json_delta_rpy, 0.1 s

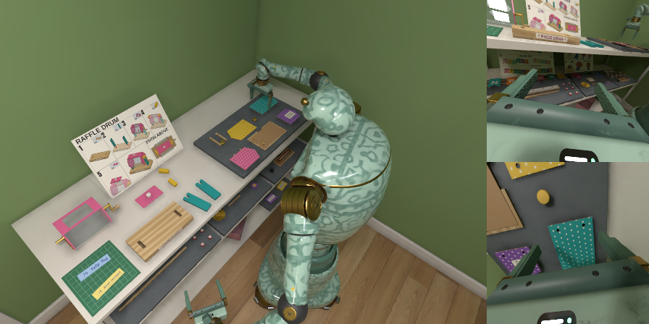R 553 -473 92, 0 0 -100, 99 -17 0, 110. L 282 506 -25, 77 -64 -7, -64 -77 -4, 110. Base. Camera 10 786 1132, 29 -59 -75, -87 -49 4

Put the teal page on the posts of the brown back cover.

{"right": {"position": {"x": 1.9, "y": -1.2, "z": -7.0}, "rotation": {"roll": 0.0, "pitch": 0.0, "yaw": -0.5}}}
